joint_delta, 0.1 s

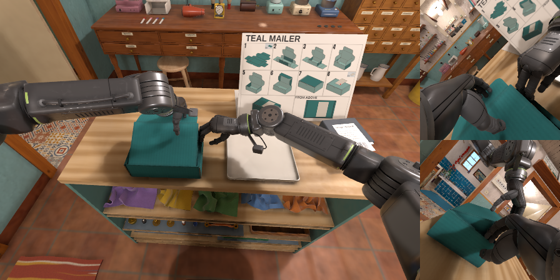R joints 57 35 -72 85 126 -38 -71, 528 6 899, 8 54 -84, 11 83 54, 20, tips 12 22 105, 19 56 105, 5 55 105, -8 34 55, -18 33 50. L joints 92 38 -99 109 53 -69 73, 546 86 958, 0 1 -100, -99 13 0, 57, tips 12 -3 104, 18 -75 105, 4 -70 105, -11 -76 102, -23 -77 91. Torso joints 710. Base. Head 0 50. Camera 128 -2 1376, 64 0 -77, 0 -100 0

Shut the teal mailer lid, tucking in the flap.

R499493495490497498500503t500500500i501499500m500508504r500500499l500500499 L508487505461527509470501t500500500i500499500m500499501r500500500l500500500 B500500500
